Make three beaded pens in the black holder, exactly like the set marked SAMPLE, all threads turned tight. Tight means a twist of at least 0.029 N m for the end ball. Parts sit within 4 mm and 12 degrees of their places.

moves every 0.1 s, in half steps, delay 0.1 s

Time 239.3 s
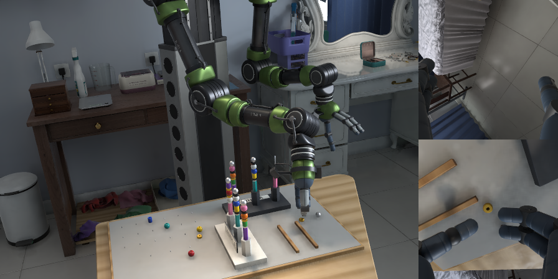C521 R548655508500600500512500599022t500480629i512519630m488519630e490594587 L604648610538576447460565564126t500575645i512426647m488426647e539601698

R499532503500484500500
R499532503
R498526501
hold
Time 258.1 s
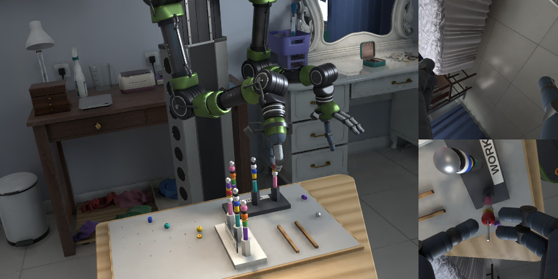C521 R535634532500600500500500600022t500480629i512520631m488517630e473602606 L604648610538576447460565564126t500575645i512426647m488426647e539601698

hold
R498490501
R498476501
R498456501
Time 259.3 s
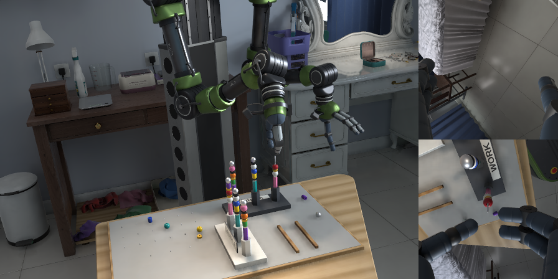C521 R535620533500600500500500600023t500480629i512520631m488519630e477601603 L604648610538576447460565564126t500575645i512426647m488426647e539601698

hold
hold
R498494501 L498494501
R498482501e500482500 L498482501e500484500
R498464501e500464500 L498462501e502466499
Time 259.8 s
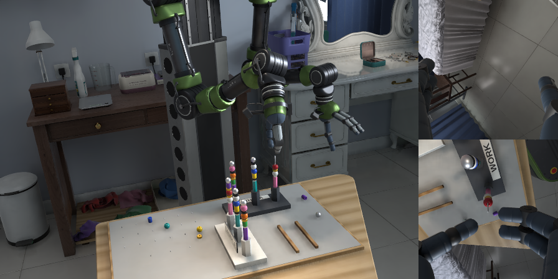C521 R534619532500600500500500600023t500480629i512520631m488519630e477601603 L604647610538576447460565564126t500575645i512426647m488426647e539601698

R498444501e502448499 L498444501e502450499
R499432503e503442498 L498432501e502444499
R499432503e503440498 L498432501e501442497
R499436503e502440499 L500436500e501442497
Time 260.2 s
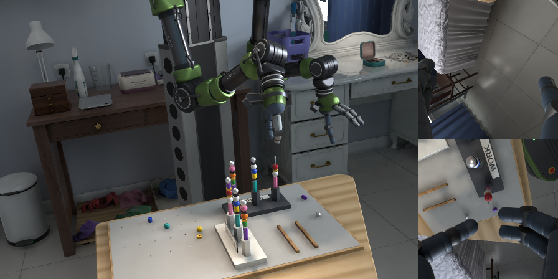C521 R535610533500600500500500600023t500480629i512520631m488519630e477592602 L604638610538576447460565564126t500575645i512426647m488426647e539593698

R498444501e498442501 L501446502e500440500
R498460501e497448502 L499460503e500448500
hold
hold
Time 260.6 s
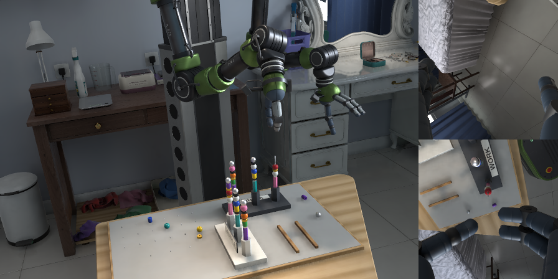C521 R535604533500600500500500600023t500480629i512520631m488519630e477586603 L604632610538576447460565564126t500575645i512426647m488426647e539586698

L498496501
hold
hold
R482504490501512497500
R461512477503526494500
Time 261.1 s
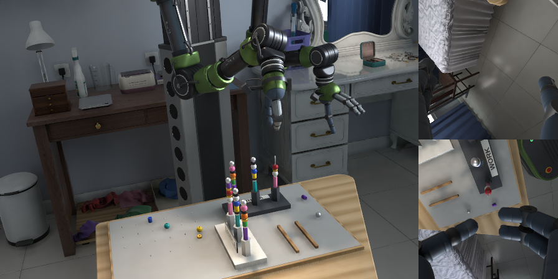C521 R534603532500600500500500600023t500480629i512520631m488519630e476584603 L604631610538576447460565564126t500575645i512426647m488426647e539584698

R435520461507546489500
R419528450507560484500
R410530442508570482500
R407532441507576480500
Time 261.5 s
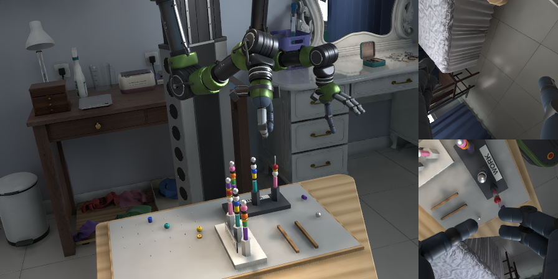C521 R524607526508600503527495596023t500480629i512520631m488519630e473584602 L604631610538576447460565564126t500575645i512426647m488426647e539584698

R405532442507580480500
R409532445505582481500
R410532446503582482500
R411530448500582481500
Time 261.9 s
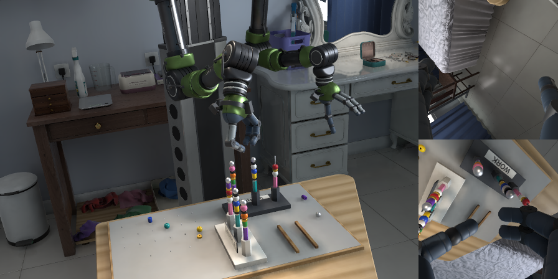C521 R510612517520598500564487576023t500480629i512520631m488519630e470584601 L604631610538576447460565564126t500575645i512426647m488426647e539584698

R411530448499582482500
R411530448499582482500
R413530447498582485500
R413532447497582488500
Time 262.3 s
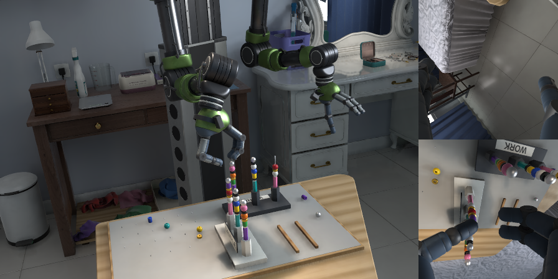C521 R497617508527596489588479542023t500480629i512520631m488519630e468584599 L604631610538576447460565564126t500575645i512426647m488426647e539584698

R414538449498582489500
R417544449499582491500
R426560453502582496500
R436578459507582500500
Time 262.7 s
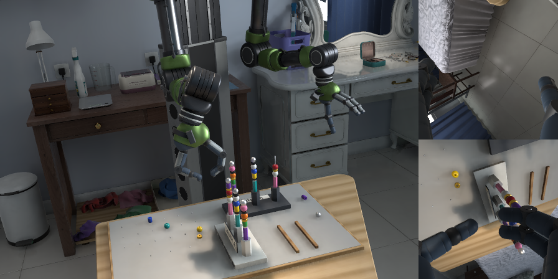C521 R486623501526594478596474506023t500480629i512520631m488519630e467584596 L604631610538576447460565564126t500575645i512426647m488426647e539584698

R454600469516578507500
R469616479524570514500
R486618488536556521500
R496610493542542524500
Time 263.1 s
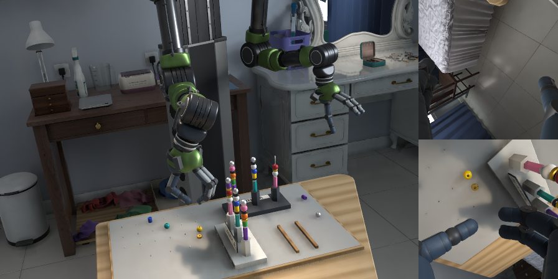C521 R478641495512597481590481461023t500480629i512520631m488519630e469580584 L604631610538576447460565564126t500575645i512426647m488426647e539584698

R499590498540528521500
R500570500531518517500
R498544504519510509500
R499522505
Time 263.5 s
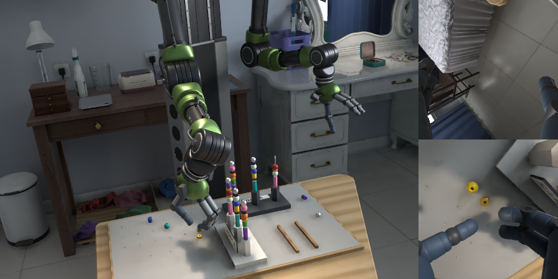C521 R478654495501600498585498448023t500480629i512520631m488519630e473571567 L604631610538576447460565564126t500575645i512426647m488426647e539584698

hold
hold
hold
hold
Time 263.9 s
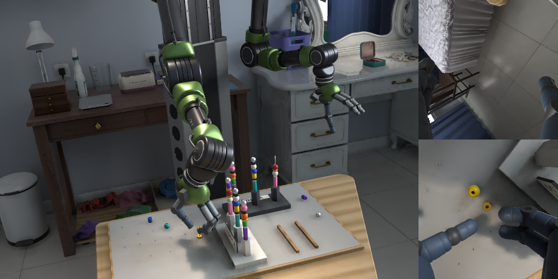C521 R477655495500600500585500447023t500480629i512520631m488519630e473570566 L604631610538576447460565564126t500575645i512426647m488426647e539584698

R501516502
R502532503
R500540504
R500536504
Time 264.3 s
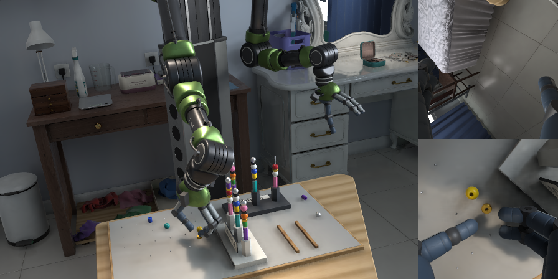C521 R478659496500600500585500447023t500480629i512520631m488519630e474569564 L604631610538576447460565564126t500575645i512426647m488426647e539584698

R501524502
hold
hold
hold
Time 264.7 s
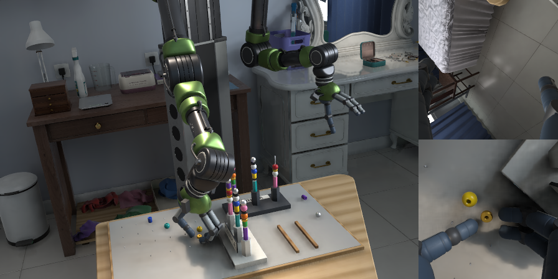C521 R478662496500600500585500447023t500480629i512520631m488519630e474567561 L604631610538576447460565564126t500575645i512426647m488426647e539584698

R499498503
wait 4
R500498504
hold
hold
R499498503
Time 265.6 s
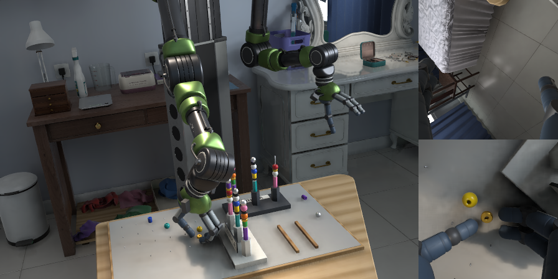C521 R478662496500600500585500447023t500480629i512520631m488519630e474567562 L604631610538576447460565564126t500575645i512426647m488426647e539584698

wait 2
Rt500505500i500494499m500495500
hold
Rt500505500
Rt500505500i500495500m500495500
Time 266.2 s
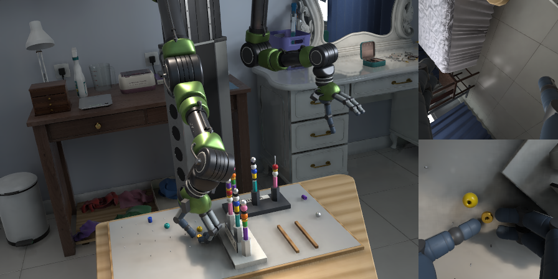C521 R478662496500600500585500447013t500484629i512515630m488515630e474567562 L604631610538576447460565564126t500575645i512426647m488426647e539584698

Rt500505500i500496500m500495500
Rt500505500i500496500
Rt500505500i500495500m500495500
Rt500499500i500501500m500495500
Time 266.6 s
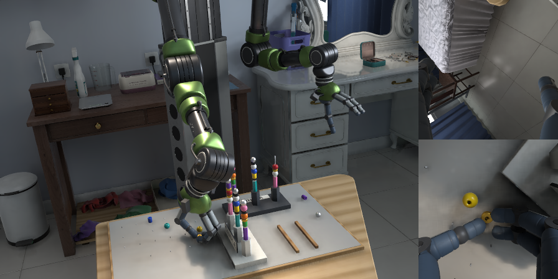C521 R478662496500600500585500447004t500489630i512512631m488510630e474567562 L604631610538576447460565564126t500575645i512426647m488426647e539584698

hold
Rt500501499i500498499m500501500
Rt500504498i500496498m500500499
Rt500505498
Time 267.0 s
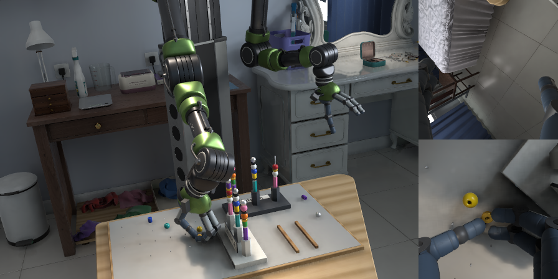C521 R478662496500600500585500447003t500489629i512512631m488508630e474567562 L604631610538576447460565564126t500575645i512426647m488426647e539584698

R499494503i500496498m500498499
R499486503
R499484503i500495498
R499486503
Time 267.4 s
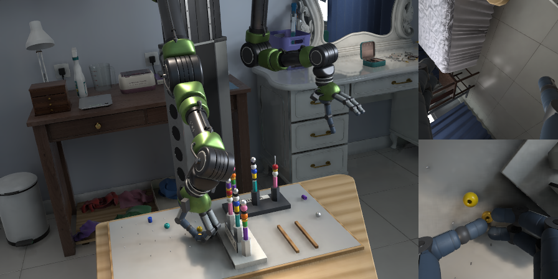C521 R478661496500600500585500447001t500490629i512512631m488506629e474568563 L604631610538576447460565564126t500575645i512426647m488426647e539584698

hold
hold
hold
hold
R501484502496500500500
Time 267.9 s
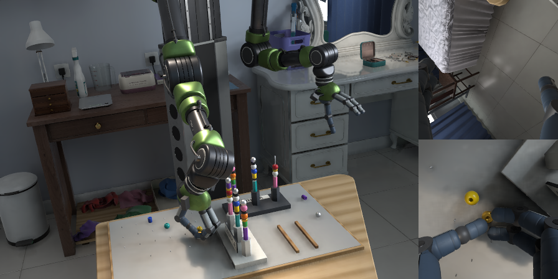C521 R478660496500600500585500447001t500490629i512512631m488506629e474568563 L604631610538576447460565564126t500575645i512426647m488426647e539584698

R499470503489498497500
R500454504473496493500
R498444508459492489500
R496420509451486487500
